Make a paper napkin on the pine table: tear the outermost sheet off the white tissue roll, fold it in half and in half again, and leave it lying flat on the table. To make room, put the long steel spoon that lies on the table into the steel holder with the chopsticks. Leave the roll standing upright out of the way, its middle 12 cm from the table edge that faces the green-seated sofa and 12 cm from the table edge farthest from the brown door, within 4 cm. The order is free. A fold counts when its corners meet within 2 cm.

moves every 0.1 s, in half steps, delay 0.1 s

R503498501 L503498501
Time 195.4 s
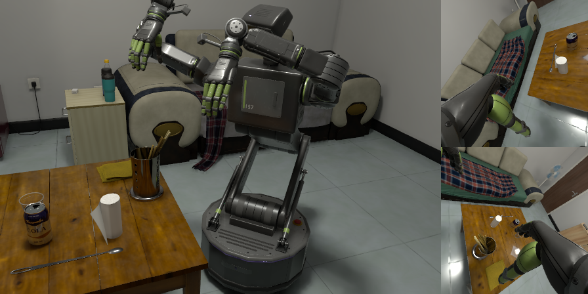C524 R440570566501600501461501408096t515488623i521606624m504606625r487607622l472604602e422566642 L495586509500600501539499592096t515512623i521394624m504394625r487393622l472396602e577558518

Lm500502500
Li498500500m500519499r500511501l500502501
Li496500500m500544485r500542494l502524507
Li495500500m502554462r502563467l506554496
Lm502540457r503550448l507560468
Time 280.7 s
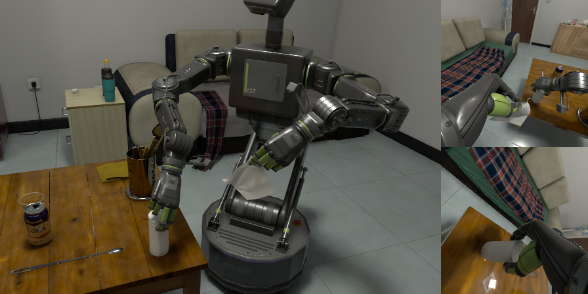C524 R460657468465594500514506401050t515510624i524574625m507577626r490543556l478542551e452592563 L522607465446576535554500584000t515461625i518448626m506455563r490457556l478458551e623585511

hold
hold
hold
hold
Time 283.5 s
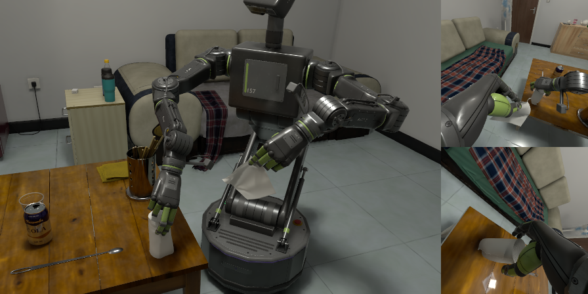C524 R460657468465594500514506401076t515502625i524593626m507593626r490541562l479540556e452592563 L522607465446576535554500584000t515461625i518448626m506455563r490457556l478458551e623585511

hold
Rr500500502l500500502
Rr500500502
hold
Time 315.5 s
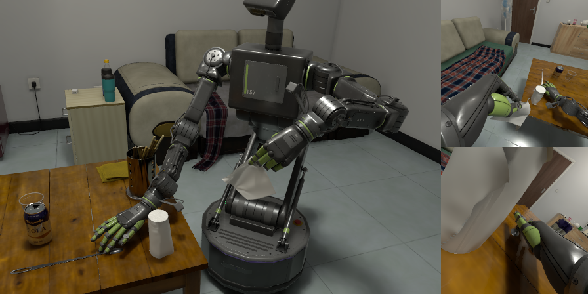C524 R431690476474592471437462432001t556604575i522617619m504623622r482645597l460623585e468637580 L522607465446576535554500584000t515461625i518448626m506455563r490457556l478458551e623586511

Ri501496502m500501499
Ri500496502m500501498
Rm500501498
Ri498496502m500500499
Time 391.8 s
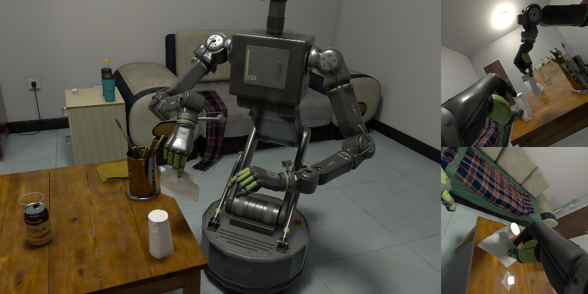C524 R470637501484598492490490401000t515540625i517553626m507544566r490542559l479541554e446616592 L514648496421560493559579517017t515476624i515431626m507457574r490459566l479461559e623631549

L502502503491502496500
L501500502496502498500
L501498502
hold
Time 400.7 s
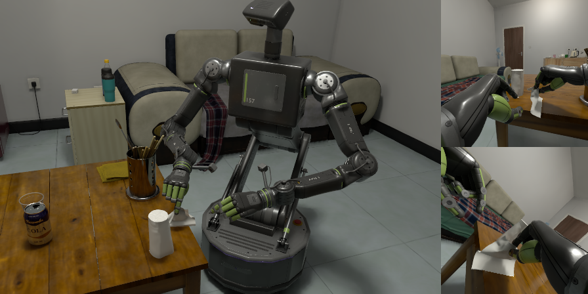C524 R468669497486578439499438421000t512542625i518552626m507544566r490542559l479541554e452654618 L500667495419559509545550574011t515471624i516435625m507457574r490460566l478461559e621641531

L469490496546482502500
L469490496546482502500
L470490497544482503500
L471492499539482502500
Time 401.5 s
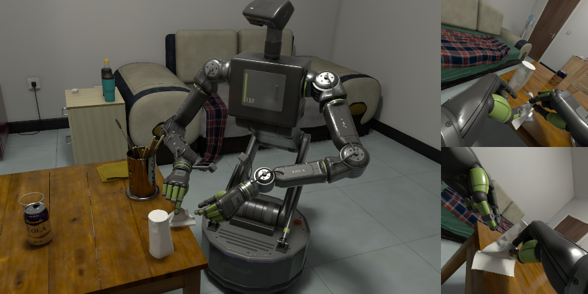C524 R468669497487578439499438421000t512542625i518552626m507544566r490542559l479541554e452654618 L487665494414548519522501597011t515472625i515434625m507457574r490460566l478461560e608629519

L480510505e478506499
L480510505e479510504
L480512505e478512506
L480510505e478512506
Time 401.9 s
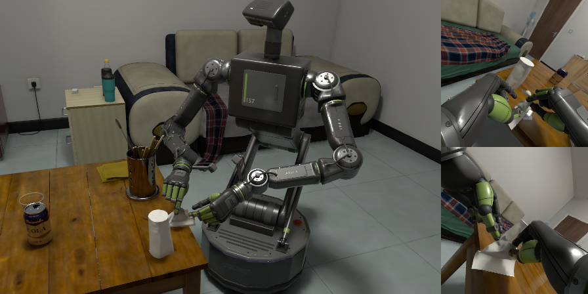C524 R468669497487578439499438421000t512542625i518552626m507544566r490542559l479541554e452654618 L482668495414548519522500598011t515472625i515434625m507457574r490460566l478461560e603631519

L483510506e480512505
L486508504e484510505
L490506504e489506505
L495502503e492504503
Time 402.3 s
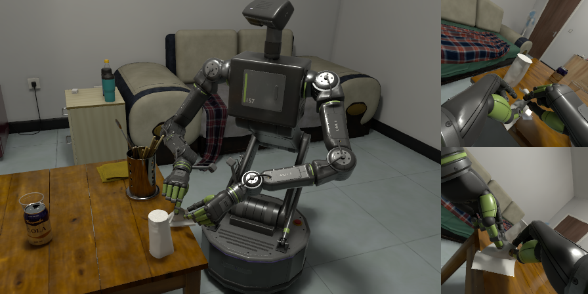C524 R468669497487578439499438421000t512542625i518552626m507544566r490542559l479541554e452654618 L478671496414548519522500598011t515472625i515434625m507457574r490460566l478461560e599633520

L497500502e496502500
Le498500501
hold
hold
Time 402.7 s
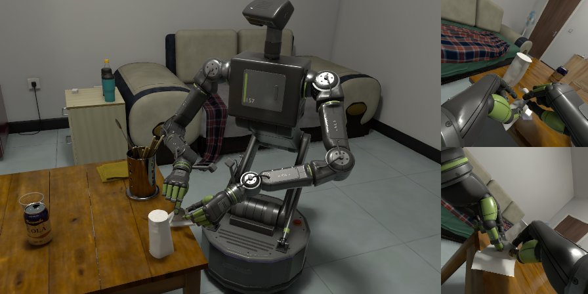C524 R468669497487578439499438421000t512542625i518552626m507544566r490542559l479541554e452654618 L478671496414548519522500598011t515472625i515434625m507457574r490460566l478461560e598634521

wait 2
Lt500494500i501505500
hold
Lt500494500i501505500
Lt500495500i500505500
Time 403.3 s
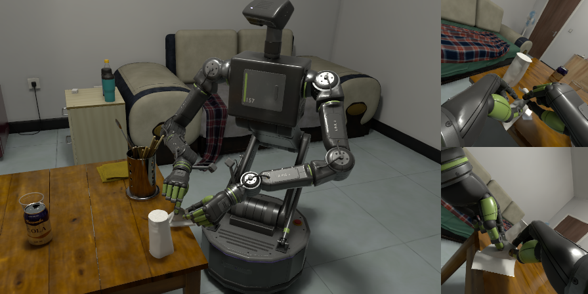C524 R468669497487578439499438421000t512542625i518552626m507544566r490542559l479541554e452654618 L478671496414548519522500598005t515468625i516438625m507457574r490460566l478461560e598634521

Lt500495500i500505500
Lt500495500i500505500
Lt500495500i501505500
Lt500495500i501505500
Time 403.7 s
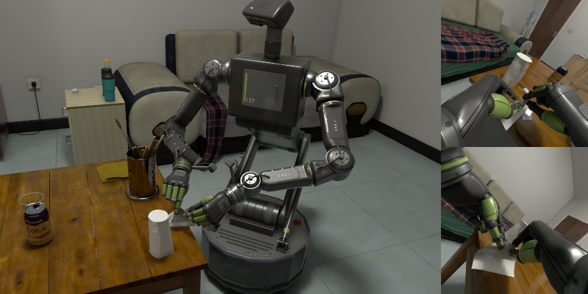C524 R468669497487578439499438421000t512542625i518552626m507544566r490542559l479541554e452654618 L478671496414548519522500598000t515462625i516444626m507457574r490460566l478461560e598634521

Lt500494500i501505500
Lt500494499i501506498
Li501505499
Lt500491496i501509497m500500499r500500498l501500499
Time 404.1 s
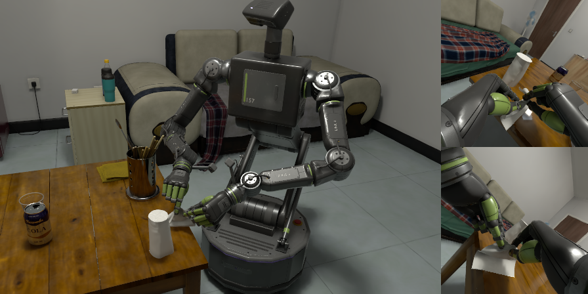C524 R468669497487578439499438421000t512542625i518552626m507544566r490542559l479541554e452654618 L478671496414548519522500598000t515460626i517446626m507457574r490460566l478461560e598634521

Lt500488496i501510497m500500497r500500497l501500497
hold
Lm500500497r500500497l500500497
Lt501488496m500500497r500500497
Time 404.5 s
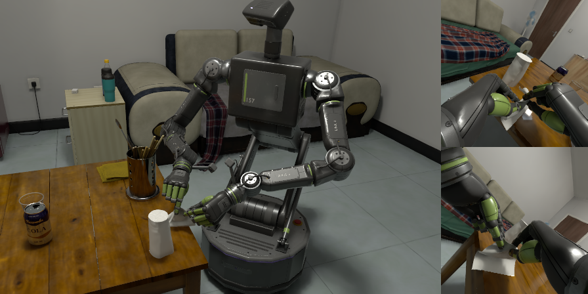C524 R468669497487578439499438421000t512542625i518552626m507544566r490542559l479541554e452654618 L478671496414548519522500598000t515461626i517448626m507457572r490460564l479461557e598634521

Lm500500497r500500497l500500498
Lm500500497r500500497l500499498
Lm500500497l500499498
Lm500500497r500499498l500499498
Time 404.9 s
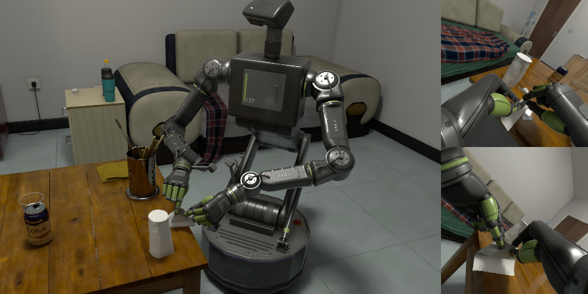C524 R468669497487578439499438421000t512542625i518552626m507544566r490542559l479541554e452654618 L478671496414548519522500598000t514461625i516448626m507457568r490460560l479460554e598634521

Lm500499498
Ll500499499
Lm500499499r499499499
hold
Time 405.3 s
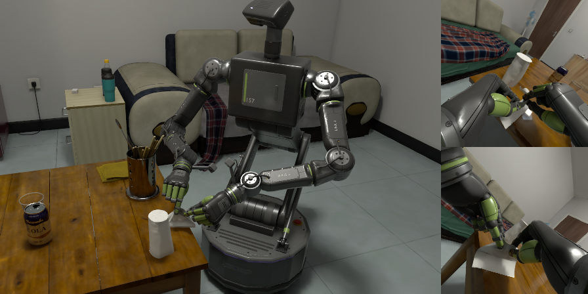C524 R468669497487578439499438421000t512542625i518552626m507544566r490542559l479541554e452654618 L478671496414548519522500598000t514461625i516448626m507456565r491459558l478459553e598634521

Lr499499499
hold
hold
hold
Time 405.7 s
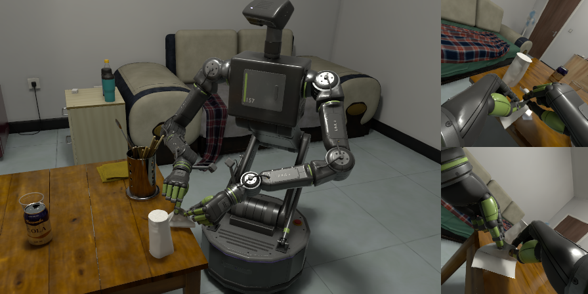C524 R468669497487578439499438421000t512542625i518552626m507544566r490542559l479541554e452654618 L478671496414548519522500598000t514460625i516448626m507455564r490458557l478459552e598634521

hold
R503494501 L501494502
R504480500506504499500 L503480501501502502500
R506464499511510498500e485486472 L506466499501504502500
R508456497513512499500e487484463 L506458499500504500500
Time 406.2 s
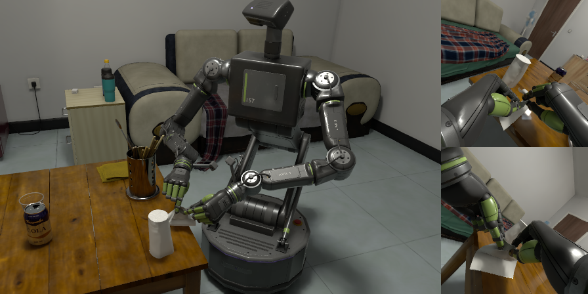C524 R468667497486580442497441420000t512542625i518552626m507544566r490542559l479541554e451653617 L478669496414547520523500597000t514460625i516448626m507455564r490458557l478459552e598633520

R509458499515510498500e496488463 L506458499499504498500
R512466500510510489500e506498475 L509464499496506490500
R514478500502510480500 L513472502494508483500
R513486502500510477500 L516474499492508479500
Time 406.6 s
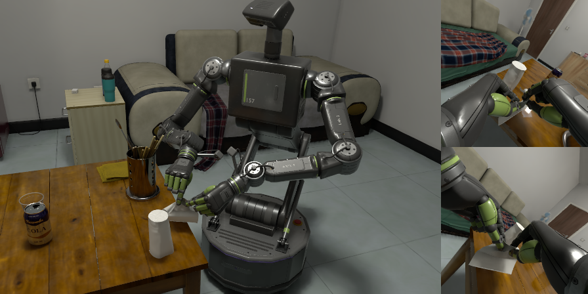C524 R470660497486585449487448416000t512542625i518552626m507544566r490542559l479541554e450651610 L480661495417552523527500596000t514460625i516448626m507455564r490458557l478459552e600624515

R514486503500510474500 L514476500494510478500
R515484502500510474500 L513476499494510478500
R515486502499510475500 L513476499492508476500e487418480
R513486502499510475500 L514476500492508476500e488418484
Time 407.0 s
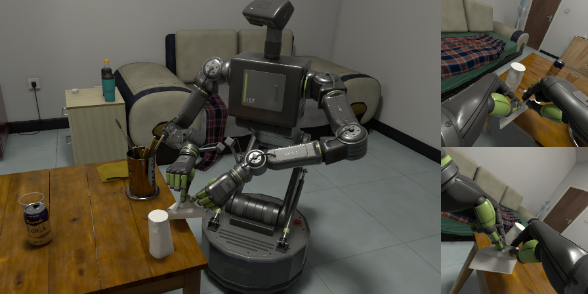C524 R474657497499586450470452418000t513542625i518552626m507544566r490542559l479541554e454653608 L483657495429565525533501594000t514460625i516448626m507455564r489458557l478459552e600608509

R513486502499510475500 L513476502491508477500e484420489
R517488501498508473500 L513478502491508477500e484424493
R519490500497506472500 L514478500490508476500
R517492501494506471500 L515478498489508474500
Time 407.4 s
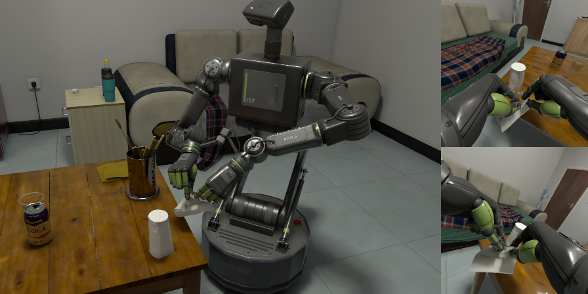C524 R478655497513584448456458421000t512542625i518552626m507544566r490542559l479541554e459656608 L487653494442578524539501592000t514460625i516448626m507455564r489458557l478459552e596591506

R519492500493506469500 L513478499488508472500
R519492500493506469500 L513480502488508472500
R519490500494506471500 L515480502488508472500
R520492502494506471500 L514480500487508475500
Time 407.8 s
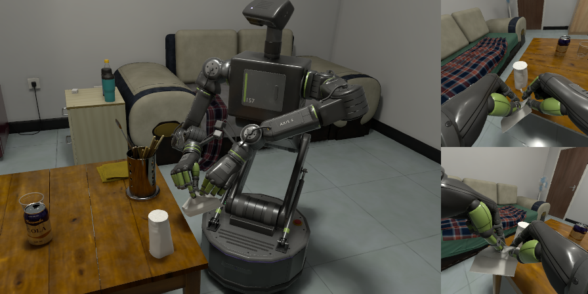C524 R482653497529577443443466425000t513541625i518552626m507544566r490542559l479541554e464659609 L491649494461590519544501590000t514460625i516448626m507455564r490458557l478459552e591577507

R519492500495506473500 L513480502488508477500
R512494500497504483500 L510488501493504485500e483466511
R503496501499502494500 Le490484506
L500498500499500498500
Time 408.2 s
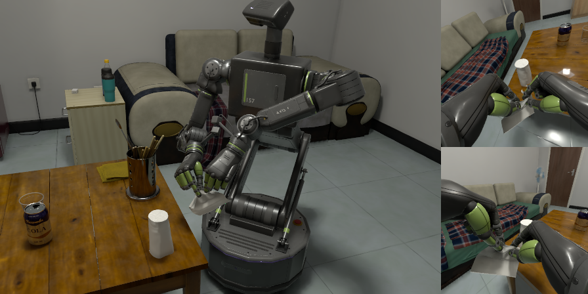C524 R486651496539569439436474428000t513541625i518552626m507544566r490542559l479541554e470661610 L494646493474596514548500588000t514460625i516448626m507455564r489458557l478459552e587567510

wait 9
Rt503506498i500494498
Ri500495498m500500501
Rt503505499i500495499m500499502r499500501l500500501
Ri500496499m500499503r500500502
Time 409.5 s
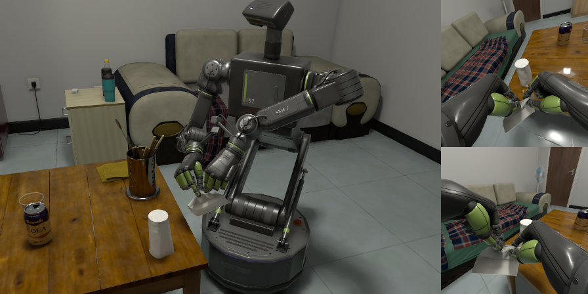C524 R485652496539569439436474428000t512541625i517552626m506544567r490542559l479541554e470661610 L493646493475596514548500588000t514460625i516448626m507455564r489458557l478459552e587566510

R501500502500498500500t503504499r500499502l500499502
R498502504501498502500i500497499m500500502r500499502
R495502503504496502500m500500502l500499502e479490501
R493502504504496502500r500500502
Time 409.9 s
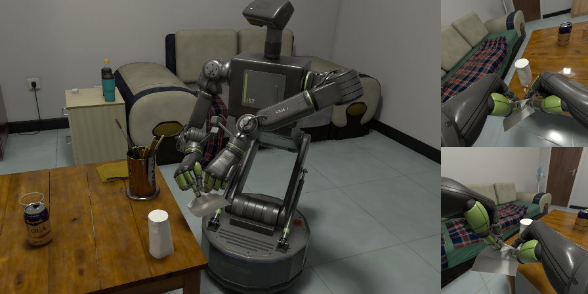C524 R485652497539570440437474427000t512539625i517551625m506543570r490540562l478540556e469661610 L493646493475596514548500588000t514460625i516448626m507455564r489458557l478459552e587566510

R490502504504496502500 L501498502
R493504504504494502500m500500501
R493504504504494502500
R493504504504496502500
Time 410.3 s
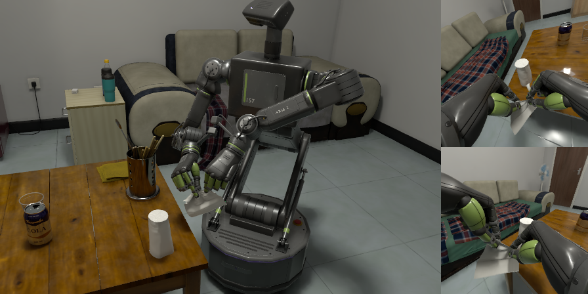C524 R483653497541572444440475424000t512539625i517551625m506543571r490541563l478539557e464659610 L493646493475596514548500588000t514460625i516448626m507455564r489458557l478459552e587566510

R493504504504496502500l501500501
R493504504504496502500
R491504505504494502500
R491506505504494502500
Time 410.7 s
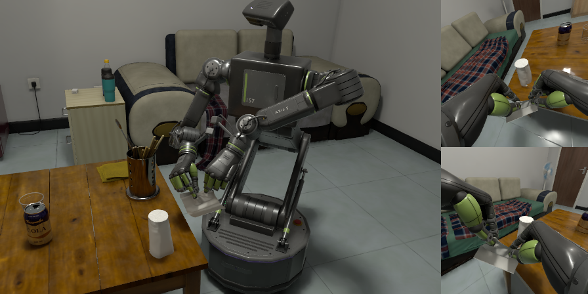C524 R482655498541575448443476421000t513539625i517551625m506543571r490541564l479539558e461658610 L493646493475596514548500588000t514460625i516448626m507455564r489458557l478459552e587566510

R492506503504496502500
R492506503505496504500
R491506505505496504500
R491506505504496502500
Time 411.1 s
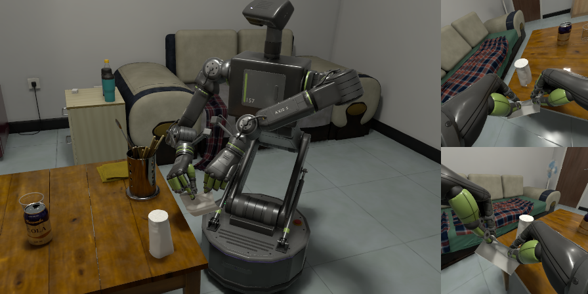C524 R480656499542577451446478419000t515539625i517551625m506543572r490541564l479539558e458656610 L493646494475596514548500588000t514460625i516448626m507455564r489458557l478459552e587566510

R504496500500500500500 L501498502
hold
hold
hold
